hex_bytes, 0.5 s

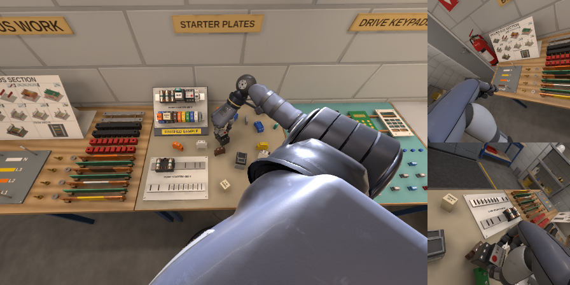R 39 601 431, 1 100 0, -83 1 -55, 21, tips 15 22 124, 15 72 126, 6 45 63, -10 41 57, -22 41 52. L -567 297 1, 0 100 0, 70 0 -72, 96, tips 15 12 123, 21 -106 124, 4 -106 125, -13 -107 122, -28 -104 102. Base. Head -44 57. Camera 727, 0 84 54, 100 0 0

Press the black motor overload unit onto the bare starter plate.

839D1081A8007F8C17F01800800800800800800800800800800800800800800800800800800800800800000800800800800800800800800800800800800800800800800800800800800
